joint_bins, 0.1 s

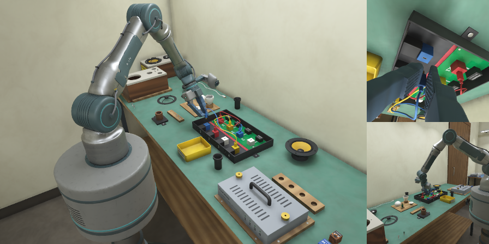R joints -10 49 99 -42 46 143, 589 -25 84, -1 -49 -87, 99 -15 8, 9. Torso joints 253. Base. Camera -367 -791 784, 62 60 -51, 65 -75 -10

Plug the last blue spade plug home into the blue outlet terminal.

128 129 127 129 128 127 0 128 128 128 128
